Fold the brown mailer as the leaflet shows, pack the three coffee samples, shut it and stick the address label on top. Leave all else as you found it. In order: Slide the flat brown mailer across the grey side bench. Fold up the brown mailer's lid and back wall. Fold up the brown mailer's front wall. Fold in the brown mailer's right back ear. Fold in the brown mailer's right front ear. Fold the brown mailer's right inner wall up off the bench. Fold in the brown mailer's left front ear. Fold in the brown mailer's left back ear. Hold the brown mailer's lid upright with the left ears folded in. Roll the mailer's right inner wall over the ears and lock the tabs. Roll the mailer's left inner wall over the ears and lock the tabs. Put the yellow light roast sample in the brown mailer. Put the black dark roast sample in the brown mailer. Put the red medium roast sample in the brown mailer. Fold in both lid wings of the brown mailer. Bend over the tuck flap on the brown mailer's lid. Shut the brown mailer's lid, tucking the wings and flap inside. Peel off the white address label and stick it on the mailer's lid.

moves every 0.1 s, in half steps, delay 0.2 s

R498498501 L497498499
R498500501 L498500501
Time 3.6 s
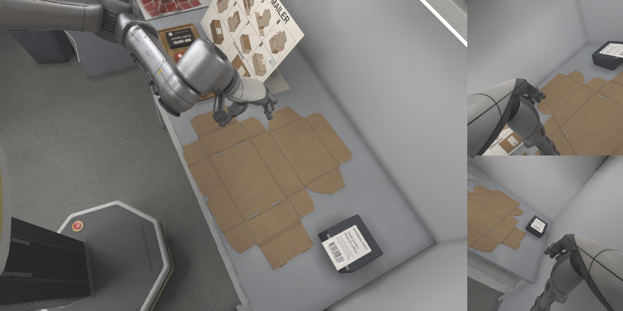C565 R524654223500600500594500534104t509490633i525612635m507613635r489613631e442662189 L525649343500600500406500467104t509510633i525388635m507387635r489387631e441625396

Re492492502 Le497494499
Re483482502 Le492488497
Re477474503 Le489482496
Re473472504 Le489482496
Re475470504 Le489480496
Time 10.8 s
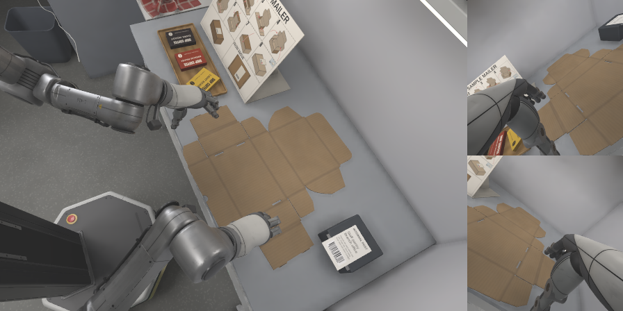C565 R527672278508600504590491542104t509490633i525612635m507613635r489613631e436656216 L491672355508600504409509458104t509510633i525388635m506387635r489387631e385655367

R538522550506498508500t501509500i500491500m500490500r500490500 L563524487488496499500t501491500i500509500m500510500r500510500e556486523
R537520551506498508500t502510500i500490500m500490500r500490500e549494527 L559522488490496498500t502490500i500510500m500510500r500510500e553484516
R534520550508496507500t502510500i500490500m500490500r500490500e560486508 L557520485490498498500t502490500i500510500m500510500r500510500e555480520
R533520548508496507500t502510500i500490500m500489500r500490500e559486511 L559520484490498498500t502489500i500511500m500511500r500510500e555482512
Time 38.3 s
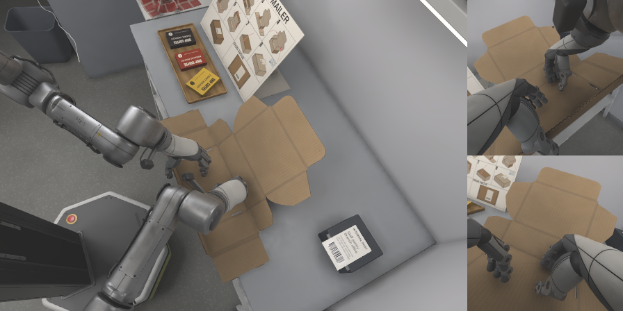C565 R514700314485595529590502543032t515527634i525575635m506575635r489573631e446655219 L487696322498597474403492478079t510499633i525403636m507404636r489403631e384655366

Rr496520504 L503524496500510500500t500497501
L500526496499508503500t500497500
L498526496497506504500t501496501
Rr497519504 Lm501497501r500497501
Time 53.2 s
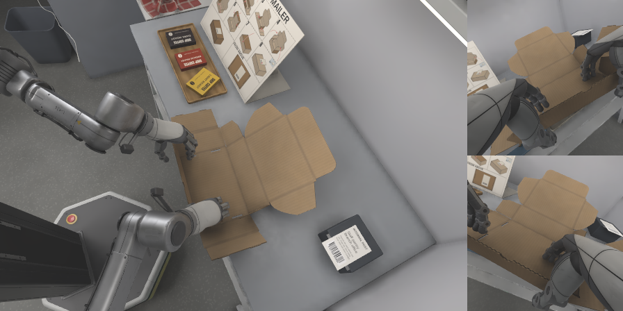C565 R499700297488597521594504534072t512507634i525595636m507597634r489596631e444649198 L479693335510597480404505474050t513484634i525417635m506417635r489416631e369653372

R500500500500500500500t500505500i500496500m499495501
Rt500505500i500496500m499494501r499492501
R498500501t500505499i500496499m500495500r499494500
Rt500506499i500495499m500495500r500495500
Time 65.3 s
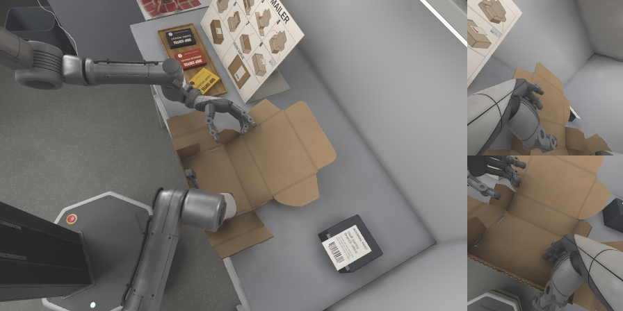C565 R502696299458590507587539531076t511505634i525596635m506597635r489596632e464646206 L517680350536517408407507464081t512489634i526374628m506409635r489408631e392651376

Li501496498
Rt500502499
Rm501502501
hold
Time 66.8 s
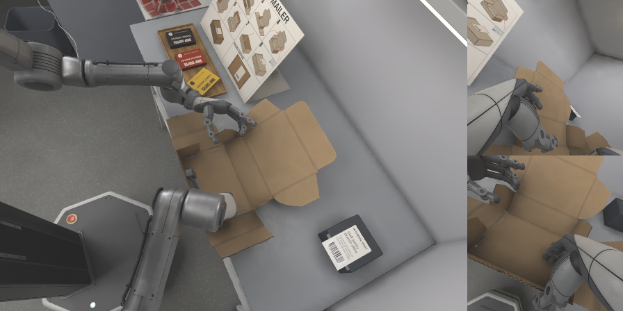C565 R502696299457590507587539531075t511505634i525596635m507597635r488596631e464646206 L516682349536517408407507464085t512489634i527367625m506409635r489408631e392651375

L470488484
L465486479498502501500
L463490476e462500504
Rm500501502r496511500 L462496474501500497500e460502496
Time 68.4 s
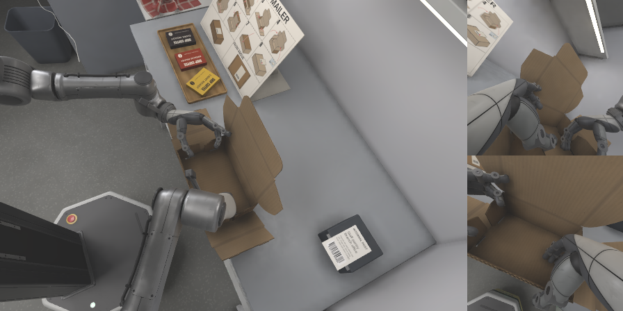C565 R502696299457590507587539531073t511506634i525596635m507596636r488597631e464646207 L497683339538517409408520465085t512487634i526363622m507409635r492404631e374655365

R488522495504500500500 Lt500504500i500506504
R488516495510502488500m499502501e468504476
R489506496513502482500 Li500504503
R493498499513502478500 Li500503502
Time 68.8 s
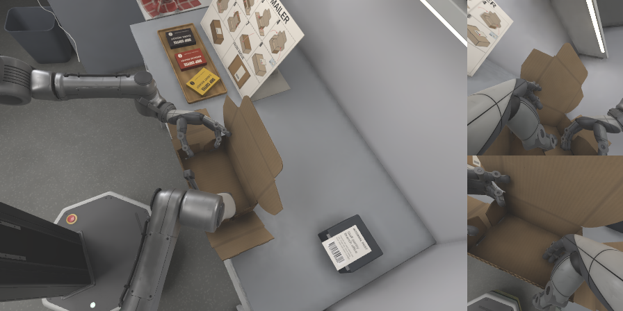C565 R502696299460591508588535532074t511506634i525596635m506596636r488597631e462647206 L498684339538518409408520465084t512488634i527366624m507409635r492405631e374655366

R496484502513502478500m500499499r499506500 L497510499i500500501
R495468503511500481500m501498499r502494500 Li500498499
R495442503505500488500r503490500 Li500497498
R498418501502502495500 Li500494496
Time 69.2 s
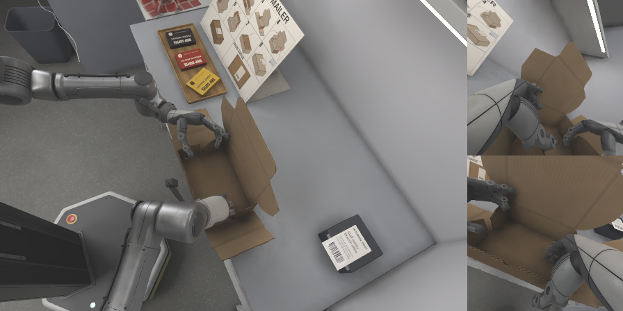C565 R501694299479596518593514533075t511506634i525596635m506597636r486608631e452648200 L498684339538518409408520465082t512488634i527370627m507409635r492406631e374655366

R511410499500510500500r501496500e527496509
R518416500501516502500e530500521
R513448500500512500500r500499500e520502517
R504480500
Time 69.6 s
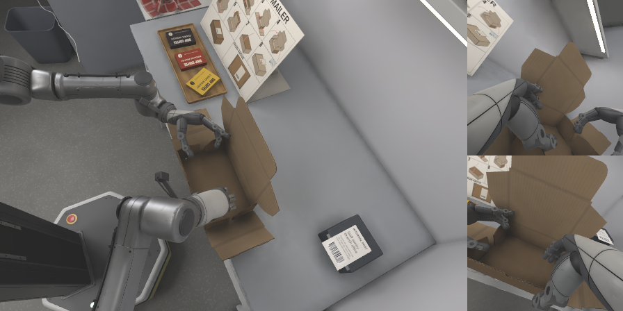C565 R502680299483596520595510530075t511505634i525596635m507597635r488598631e454647200 L498684339538518409408520465083t512488634i527369626m507409635r492406631e374655366

hold
hold
hold
hold
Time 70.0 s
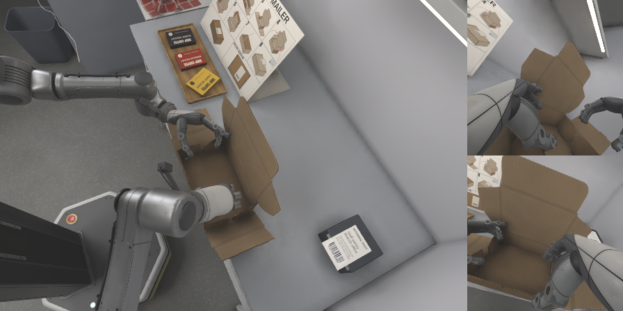C565 R503673299484596521596510525075t511505634i525596635m507597635r488597631e456648202 L498684339538518409408520466083t512488634i526368625m507409635r492406631e373655366

R500502500
hold
hold
R500500500
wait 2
Re484508513
Re455524531
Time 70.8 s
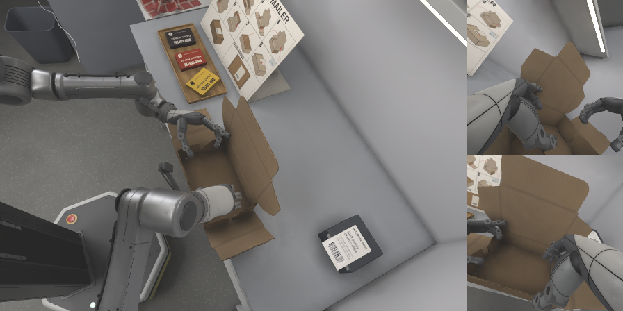C565 R504673299484596521596510525075t511505634i525596635m507597635r488597631e457648202 L498684339538518409408520466083t512488634i527368625m507409635r492406631e373655366

Re436532546
Re429530555
Re430526562
Re436522564
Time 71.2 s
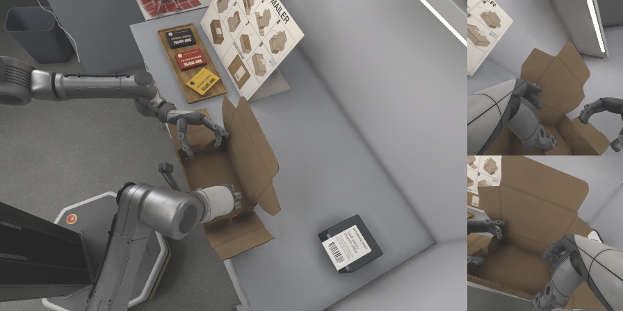C565 R504673299484596522596510525075t511505634i525596635m507597635r488597631e448652208 L498684339538518409408520466083t512488634i527368625m507409635r492406631e373655366

Re457512544
hold
hold
hold
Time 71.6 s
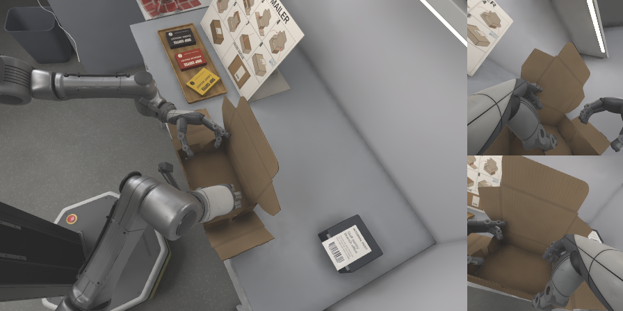C565 R504673299484596521596510525075t511505634i525596635m507597635r488597631e435656219 L498684339538518409408520466083t512488634i527367625m507409635r492406631e374655366

hold
R509490473500514496500t500502500i500497500m500497500r500497500
R521480447501528493500t501506500i500494500m500493500r500493500
R525476438500532491500t501509500i500491500m500491500r500491500
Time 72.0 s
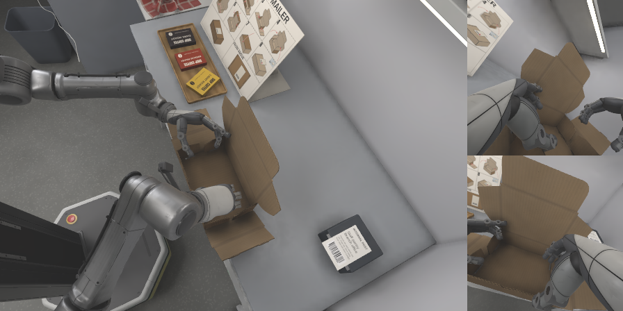C565 R505672297486597522597509521074t511506634i525595635m507596635r488597631e434656219 L498684339538518409408520465083t512488634i527367625m507409635r492406631e374655366

R527478437499532489500t502510500i500490500m500490500r500490500
R529486438501532493500t501504500i500495500m500495500r500495500e487498484
R534496438501532497500t500503500i500496500m500496500r500496500e499496480
R538502438502534499500t500499500i500499500m500499500e507496479
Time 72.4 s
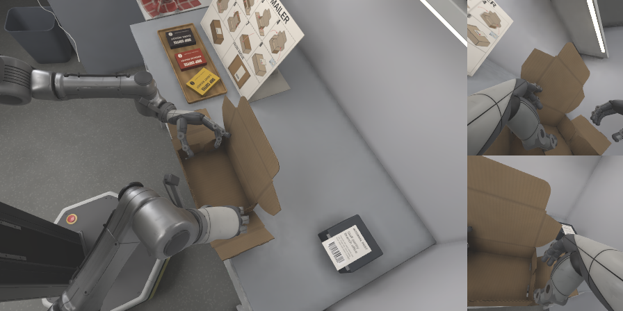C565 R511668283498597525600503497053t513516634i525585636m507585636r488586631e429656217 L498684339538518409408520465084t512488634i527367625m507409635r492406631e374655366

R538506438502534499500t500506499i500495499m500497499e509496482
R538506438501534502500t500501500i500499500m500499500e505498493
R538506438501532502500t500502500i500499500m500499500e504500504
R538510441501532502500i500502500m500501500e502502508
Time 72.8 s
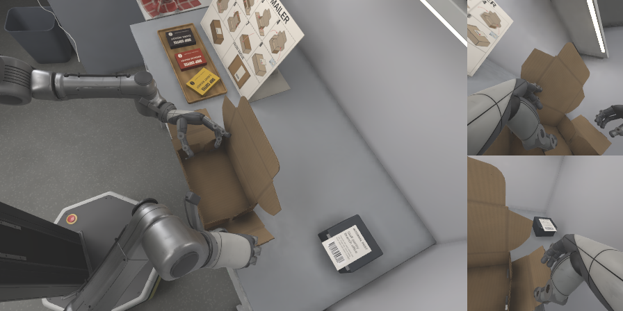C565 R519669271503597526597503476047t513518634i525581635m507583635r488584631e430655214 L498684339538518409408520465084t512488634i527367625m507409635r492406631e374655366

R538516443503534501500i500501500e503504510
R542534445503534501500
R538554454503532501500e505500497
R523562488503522501500e511498490
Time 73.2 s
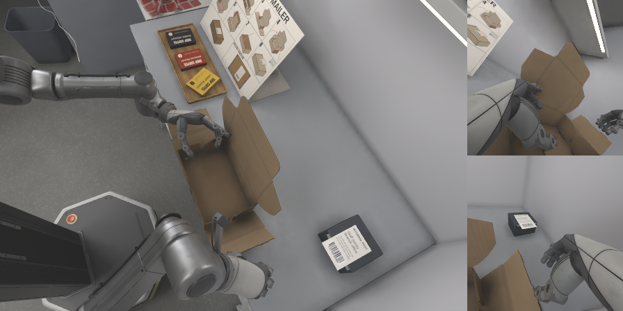C565 R528672258508596527588506452048t513519634i525583635m507583635r488584631e431655215 L498684339538518409408520465084t512488634i527367625m507409635r492406631e374655366

R509554522501514502500e507502510
R497518535502508504500e510504524
R491480536504502504500e519500511
R488466535505502506500e530498501
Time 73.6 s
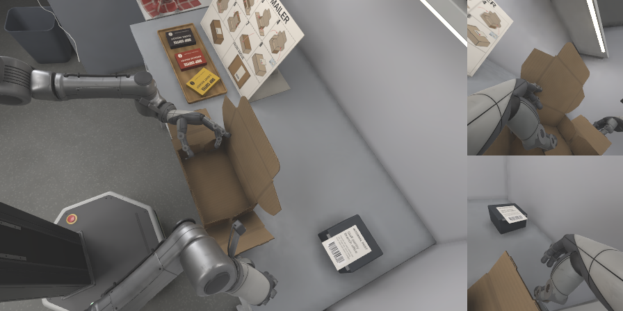C565 R532684258510596528579509440048t513519634i525583635m507583635r488584631e433656215 L498684339538518409408520465084t512488634i527367625m507409635r492406631e373655366

R489468537507502510500e530500512
R490474538510504511500e525502528
R487480542511504513500e525500523
R485484546512504514500e530498512
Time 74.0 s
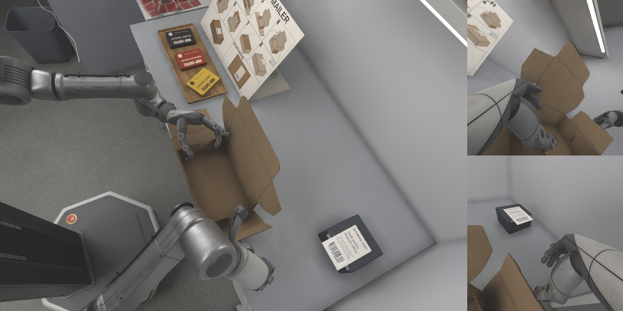C565 R530678266506594532577516439048t513519634i525583635m507583635r488584631e438656218 L498684339538518409408520465084t512488634i527367625m507409635r492406631e374655366

R484488544512504514500e532496506
R484492544513504513500e528498506
R484496544513504513500e517500516
R486502543515504517500e513500518
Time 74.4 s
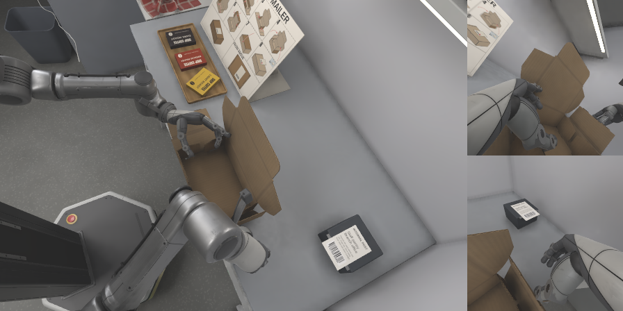C565 R526675276498591540573529438048t513519634i525583635m507583635r488584631e444655221 L498684339538518409408520465084t512488634i527367625m507409635r492406631e374655366

R485512541519506520500e516498510
R489518537521508521500t500499500e513498500
R490524534524508521500e512498496
R492532529525508523500e507498492
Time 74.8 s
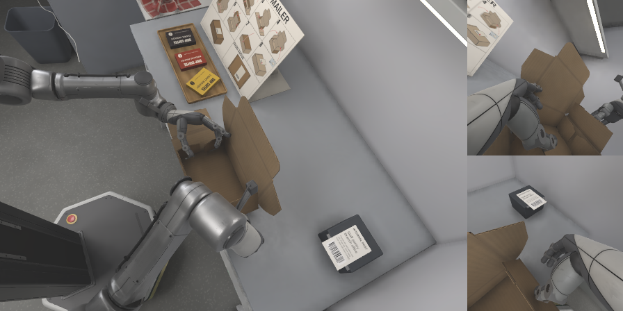C565 R523676285489585552565546440048t513519634i525583635m507583635r488584631e447655224 L498684339538518409408520465084t512488634i527367625m507409635r492406631e374655366

R495538525525510523500e504498489
R500544518525510523500e498500496
R504544512521510519500e491502504
R500528509503506501500
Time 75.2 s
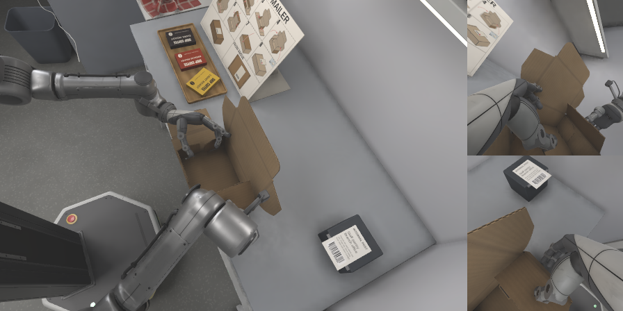C565 R521683292479570568552567446049t513518634i525583635m507583635r488584631e449655223 L498684339538518409408520465084t512488634i527367625m507409635r492406631e373655366

R494510510482502482500t501504500
R489502510474500475500
R490500512471500474500t501504500
R490502512471500474500t500503500
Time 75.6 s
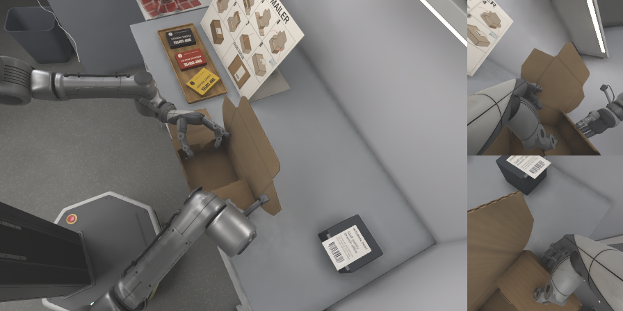C565 R521688294484574566552563442049t513518634i525583635m507583635r488584631e446655224 L498684339538518409408520465084t512488634i527367625m507409635r492406631e373655366

R490504512471498474500t500502501
R491508509471498474500
R491514509473500473500e500500504
R491516509473500473500e502500504
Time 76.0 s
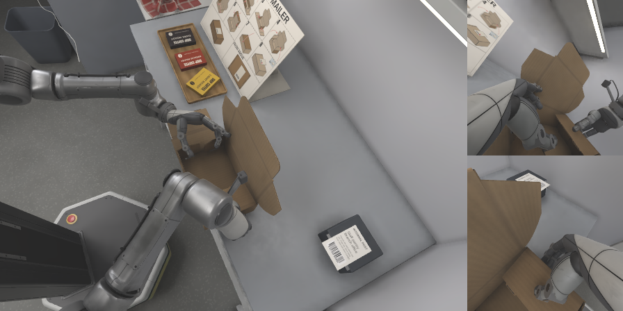C565 R520689296499587549562538432047t514520635i525583635m507583635r488584631e445656226 L498684339538518409408520465084t512488634i527367625m507409635r492406631e374655366

R492516506474498475500
R494512505483498484500t500500499
hold
Ri500498500
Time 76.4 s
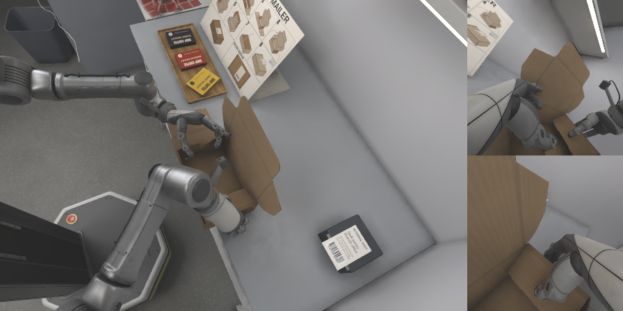C565 R519692296513593534567517428048t513520635i525584635m507583635r488584631e446656227 L498684339538518409408520465084t512488634i527367625m507409635r492406631e374655366

R499500498499500498500i500497500
hold
Rt500500501
R500502500i500499500m500499500r500498500
R500506500496500497500m500495500r500495500
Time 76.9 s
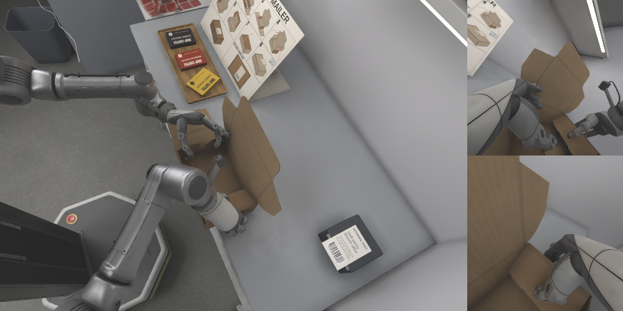C565 R519693296515593533567515427049t513519634i525584635m507583635r488584631e445656227 L498684339538518409408520465084t512488634i527367625m507409635r492406631e374655366

R501510497493500495500r500495500
R503516496491500491500t500500499m500496500r500495500
R503520496490498489500m500496500r500495500
R503520496488498490500i500501500m500496500r500495500
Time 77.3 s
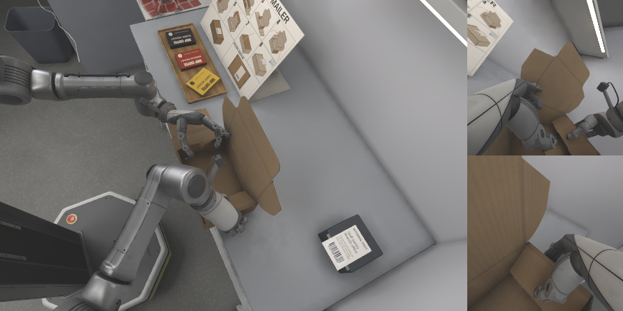C565 R520695296518594529567510427047t513518635i525584635m507579635r488578631e446656228 L498684339538518409408520465084t512488634i527367625m507409635r492406631e374655366

R503518496488500490500m500496500r500495500
R503516496490500489500t500501500m500496500r500495500
R501514497491500491500m500496500r500495500
R502510495495500494500m500496500r500495500
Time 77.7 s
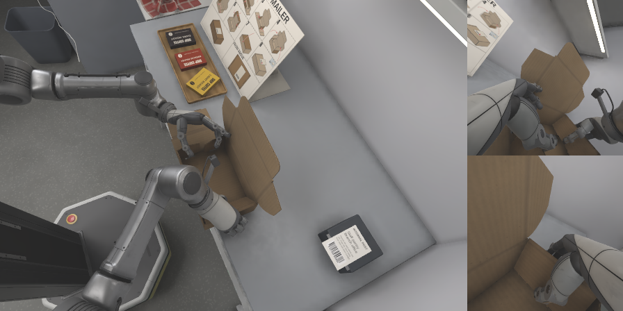C565 R520698295523594523568501427046t513517634i525584635m507574635r488573631e446656228 L498684339538518409408520466084t512488634i527367625m507409635r492406631e374655366

R504504494m500496500r500495500
R505500493504500503500m500496500r500495500
R505500493508500507500m500496500r500495500
R505498493509500509500m500495500r500495500
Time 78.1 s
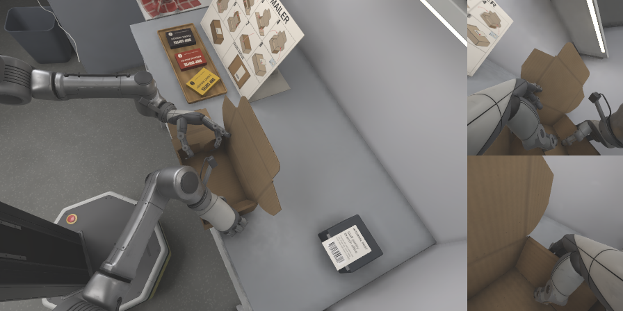C565 R521700295526594520568497427044t513516634i525584635m507569635r489566631e446656228 L498684339538518409408520466084t512488634i527367625m507409635r492406631e374655366

R505498493509500509500m500495500r500495500
R505498493512500510500m500495500r500495500e505498488
R504498494512500510500m500495500r500495500e507498487
R504498496509500509500m500495500
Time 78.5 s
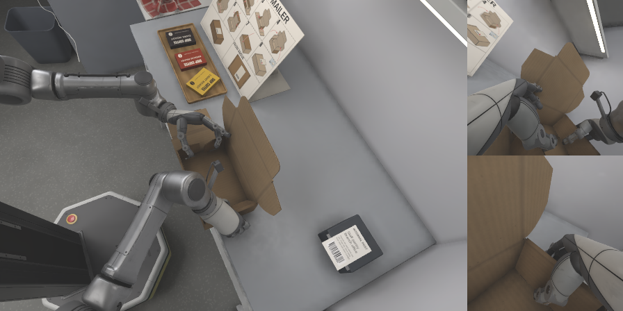C565 R522700294520594527568507427043t513515634i525584635m507563635r489560632e446656226 L498684339538518409408520466084t512488634i527367625m507409635r492406631e374655366

R504498496509500509500t501512499i500496500m500499499r500510500
Rt502527495i499487498m500496497
Rt504539490i498480496m499492495
Rt503537489i498483496m499489494
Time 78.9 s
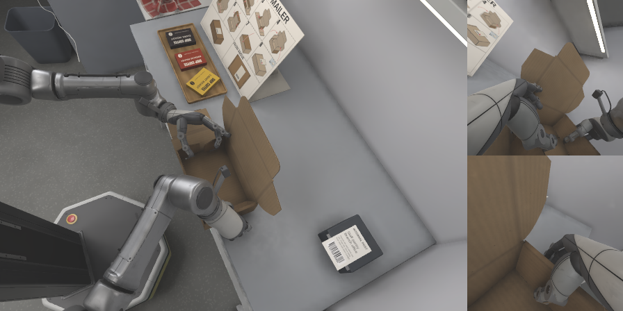C565 R523700293514593534567516428037t513518634i525582635m507561635r488562632e446655224 L498684339538518409408520465084t512488634i527367625m507409635r492406631e373655366

Rt503535488i499487496m499481492
Rt503534488i500489497m499478491r500496500
R502500495501500502500t502534488m498477490r500494500
R501498497507500505500t502533488i499490497m496475488r500493500
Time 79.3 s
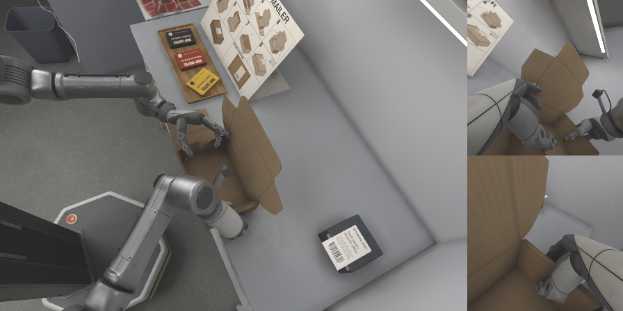C565 R522699293514593534567516427021t515527633i524566632m509563636r489567632e446655224 L498684339538518409408520465084t512488634i527367625m507409635r492406631e373655366

R501498497508500507500t501527491m498477490r500494500
Rt500524491i499492498m500479490 Li500499500
R501498502504500503500t500525490m498478488 Li500497498
R499498503t500526489i500494498 Li500495497
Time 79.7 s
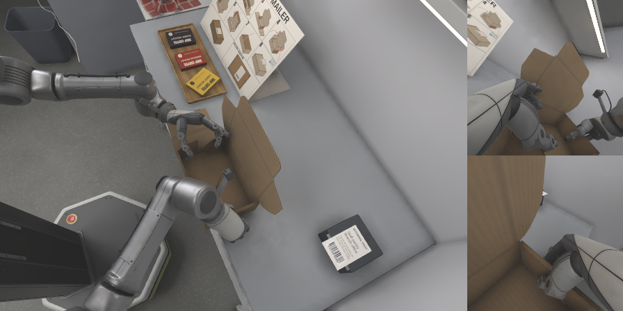C565 R523700292511593536566521428006t516536632i523560631m507557637r489559632e446655224 L498684339538518409408520465085t512489634i527367625m507409635r492406631e373655365

Rt499526489m498478487 Li500497498
R497498504502498499500t499526489 Li500495496
R497498504499498498500t499526489i499495498 Li500494496
R496502504493498490500t498526489
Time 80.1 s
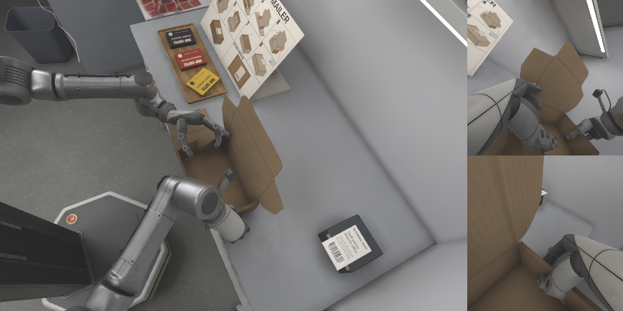C565 R523700292510593537566521428006t516536632i524559632m507557637r489558632e446655224 L498684339538518409408520465085t512489634i527366624m507409635r492405631e373655366

R495506507486498485500t498526489m498477486
R493508508487498487500t498525490
R494512505490498489500t497525490
R494516505491498491500t497524490
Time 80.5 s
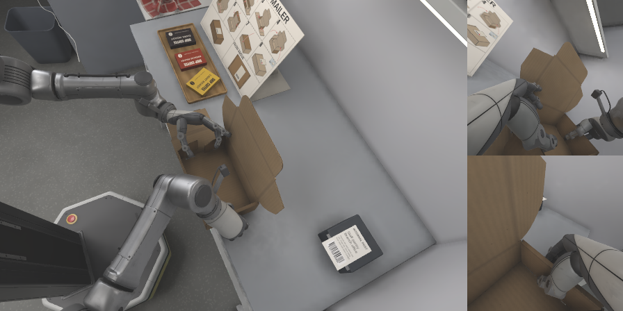C565 R523700293518594529567510427005t517537632i523560632m506556637r489558632e446655225 L498684339538518409408520466085t512489634i527365623m507409635r492405631e374655366

R494518505492498493500t496524490
Rt503528488i499493497m499486493
Rt503527488
Rt502527488
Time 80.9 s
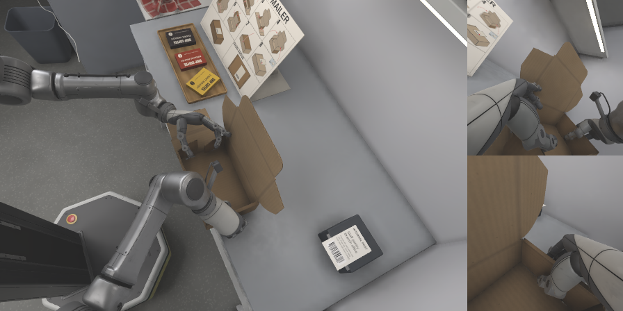C565 R523700293524594523568500427004t517538632i523561632m506556636r489558632e446655226 L497684339538518409408520466085t512489634i527365623m507409635r492405631e374655366

Rt502526488
R492516497t502526489i500491497m502485492 L494510496
R477514489t502525489e489500483 L476508487498498501500
R467514483500498504500t502525489e482500478 L464506482500498500500
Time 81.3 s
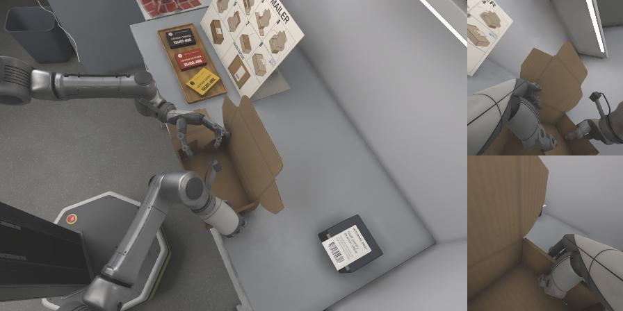C565 R522700293524594523568500427004t517540631i523562632m503556637r488558632e446656226 L497684339538518409408520466085t512488634i527365623m507409635r492405631e374655366

R475514486t502525489 L473504487
R487514491t502525489 Li500505503
R494514496t502525489 L498506496
Rt502525489
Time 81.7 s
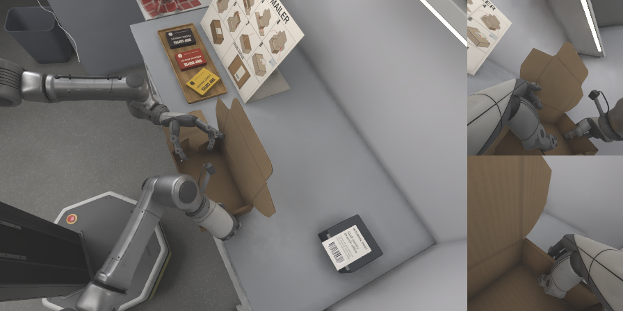C565 R518700291523594524569501427004t517540631i523563632m504557637r488558632e444656223 L492684337539518410409521465086t512489634i527364623m506409635r491405631e368655364

Rt502525489 Li500497498r498502500
Rt502525489
R496512496498498501500t501516494i500494498m501490495 Lt500500499i499519508m500503500r498503500
R496508497496498497500t500503499i500499499m500498499 Lt501497500i499524509m500505500r498506500
R499502498496500496500t500499500i500501500m500501500 Li499522506m500505500
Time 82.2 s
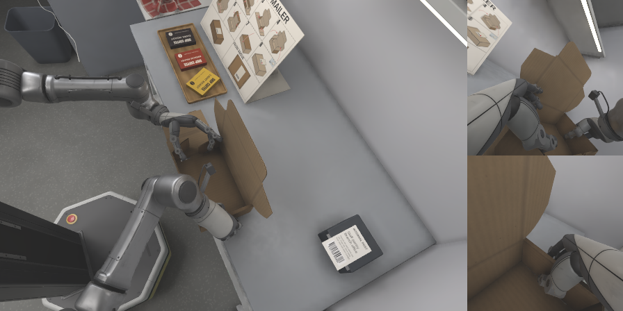C565 R519700291523594524569501427004t517540631i523563632m504557637r488558632e444656223 L493684336539518410409521465083t512489634i526370627m506409635r491406631e368655364

R499498498500500500500r500501500 Lt501497500i500510500m500505500
R501482497503496505500i500501501m500501500r500502500 Lr497505501
R501452497500488509500t500500499i500501500r500502500 Lt500498500i500505499
R502426499498484510500t500498499i500504500m499504499r500505500e528494488 Lt500497500i500507500
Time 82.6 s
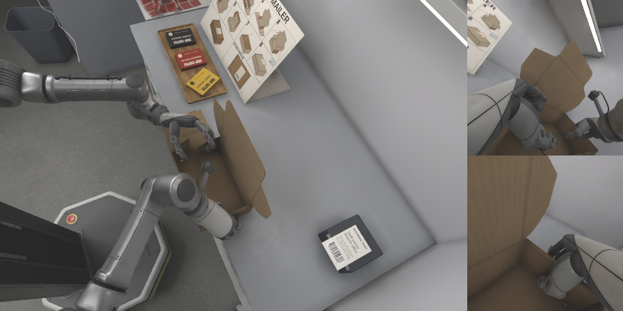C565 R519699291524594523569500428008t517537632i524564633m504559637r488558632e444656223 L493684336539518410409521465061t513485634i525400636m507415636r491409631e368655363

R502418499498482510500t499492501i500511501m500509499r500509500e536492491 Li500509500r498505500
R500430504496478509500t498490502i501513502m501511499r500512500e535492494 L500504496i500510500
R490460516494472505500t499493502i501509502m501512500 L503502487t500499500i500510500
R483482529494466501500t500498501i501503501m502507499r500506500 L503488483t501489499i500504500m500504499r498506500
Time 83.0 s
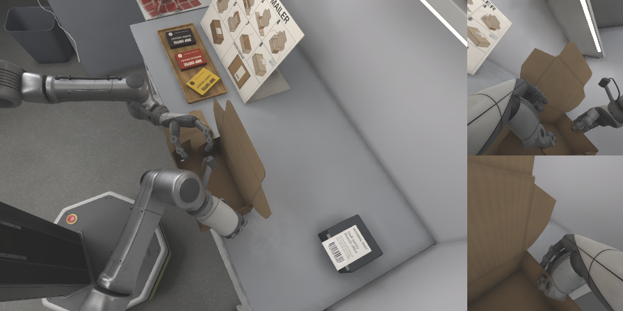C565 R519686291516596524576504435016t516534631i524570633m504563636r488564632e448655221 L493684336539518410409522465055t513483634i525407636m507417635r491409631e368655363

R478492531496464500500t500501501 L500462487t502475495i499509499m500507498r498506500
R478492531496464500500i500498501 L496448496501502506500t500502500i500502500m500499500
R478492531496464500500i500498500e525490487 L488462508507506519500
R479494530496464500500i500497500e528488484 L485478514510508529500m500496501
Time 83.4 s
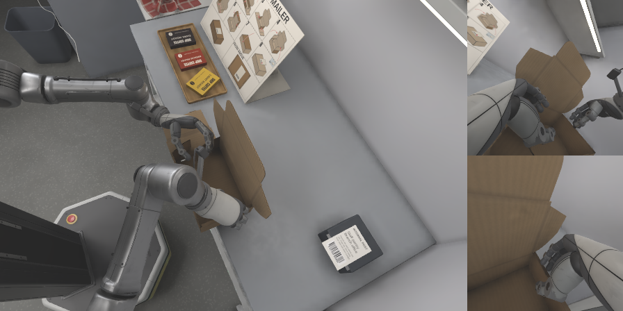C565 R516681296508597522589503455032t515527634i525578635m506574635r488574632e453653219 L493680334539518410409520465036t515471633i525416635m507420634r489415631e367655364

R484496526497464499500i500497500e526488480 L485482514511508530500
R489500514500464500500e524486472 L487484513513506530500
R494504505501464502500e524482463 L487484513513506531500e505492520
R498504501503464501500i500499500e524478459 L486488516517506530500
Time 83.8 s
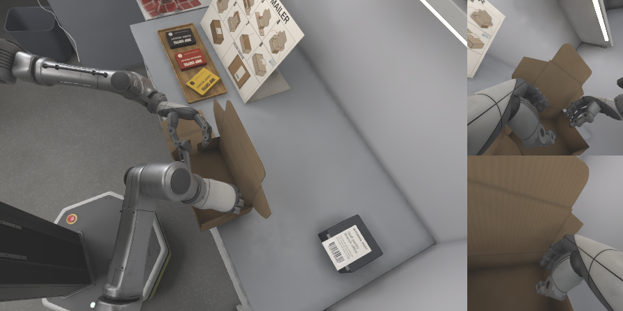C565 R511680304502598520599501484030t515528634i525575635m506574635r488574632e459650214 L490674337528532410404503472048t513481634i525417636m507417635r489416631e364650379

R500506500503464501500 L484494526521504525500
R500506500503470501500 L484498530521502516500
L491500518513502507500
R499500498502496499500
